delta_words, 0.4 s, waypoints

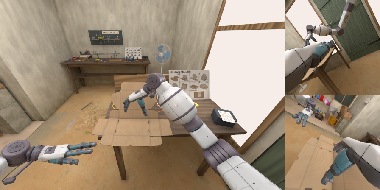R -42 445 521, 1 100 0, -97 1 26, 119, tips 28 -8 154, 30 131 153, 6 132 154. L -343 586 282, 52 85 12, -83 53 -19, 35, tips 73 -128 92, 38 -177 119, 6 -190 125. Base. Head 0 31. Camera 1413, 0 52 85, 100 0 0

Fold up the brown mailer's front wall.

R left 3 down 30 away 10 cw 1 close 15t494507500i499488502m500490500 L right 7 down 33 away 7 cw 2 close 1t499500500m500500500 B500500500
